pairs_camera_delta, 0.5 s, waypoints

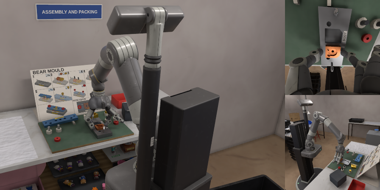R -229 157 1570, -3 92 40, 87 -17 47, 56, tips 0 -42 176, 30 123 158, 0 37 178, -30 119 162. Base. Camera 812, 6 -92 -38

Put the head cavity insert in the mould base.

position x=+0 y=-1 z=+0 rotation rx=+0.0 ry=+0.0 rz=+0.0 grip=-1 thumb thumb_x=+0 thumb_y=+2 thumb_z=+0 index index_x=+0 index_y=+1 index_z=-2 middle middle_x=+0 middle_y=+2 middle_z=+0 ring ring_x=+0 ring_y=+5 ring_z=-4 | base forward=+0 left=+0 turn_left=+0.0
